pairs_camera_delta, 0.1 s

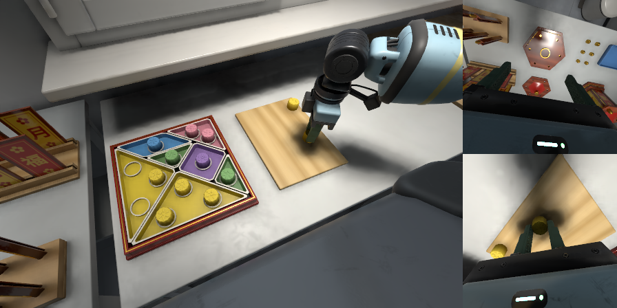R 210 -58 549, 1 57 82, -21 80 -56, 31. L -618 126 91, 0 57 82, -92 32 -22, 110. Base. Head -23 55. Camera 454, 0 -57 -82

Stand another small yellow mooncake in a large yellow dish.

R: position x=+0 y=-4 z=-6 grip=-1 | base forward=+0 left=+0 turn_left=+0.0 | head pan=+0.1 tilt=+0.0
